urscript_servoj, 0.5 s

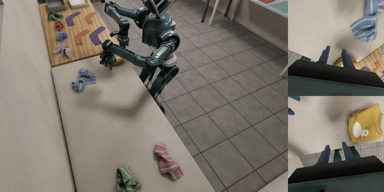R joints 113 7 -89 102 -78 89 -86, 368 54 1062, 18 1 -98, 2 -100 -1, 39. L joints 96 40 -82 89 100 -91 -99, 516 158 1035, 6 -21 -98, 51 -84 21, 38. Torso joints 368. Base. Camera 706 1153 1879, -28 -57 -77, -90 43 1
servoj([1.9658, 0.1273, -1.5533, 1.7766, -1.3542, 1.5578, -1.5096]) # right
rq_move(164) # right
servoj([1.6821, 0.6946, -1.4328, 1.5465, 1.7435, -1.5853, -1.7261]) # left
rq_move(166) # left
set_torso([0.368])
set_base([0.000, 0.000, 0.0000])

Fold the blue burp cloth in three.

servoj([1.6825, 0.6951, -1.4325, 1.5479, 1.7439, -1.5858, -1.7250]) # left
set_base([0.015, 0.081, 0.0040])
